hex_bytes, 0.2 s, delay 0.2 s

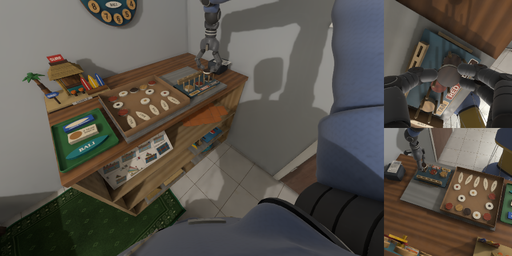R 96 357 814, -1 100 1, 92 1 -40, 37, tips 0 -30 159, 15 26 159, -15 33 161. Base. Camera 456, 0 74 67, 100 0 0

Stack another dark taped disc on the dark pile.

80B808809800800800DA7800800800800800800800800800800800800
